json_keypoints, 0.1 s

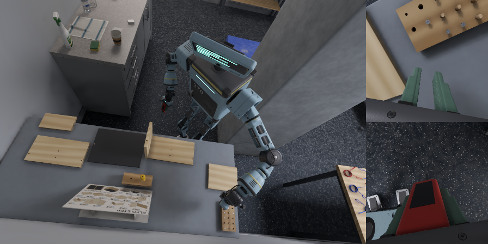R 129 -342 549, 26 1 -97, 0 -100 -1, 42. L 391 599 870, 0 1 -100, 99 15 0, 20. Base. Camera 792 391 2058, -41 -28 -87, -76 63 15
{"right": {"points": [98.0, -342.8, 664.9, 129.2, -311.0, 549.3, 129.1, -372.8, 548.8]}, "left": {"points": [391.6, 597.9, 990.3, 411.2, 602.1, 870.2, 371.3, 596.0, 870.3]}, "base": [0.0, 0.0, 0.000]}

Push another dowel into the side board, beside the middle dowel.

{"right": {"points": [97.9, -342.7, 665.8, 129.0, -315.9, 550.1, 129.0, -367.8, 549.7]}, "left": {"points": [386.9, 650.1, 990.8, 406.0, 655.7, 870.8, 366.5, 647.5, 870.9]}, "base": [0.1, 0.0, 0.000]}
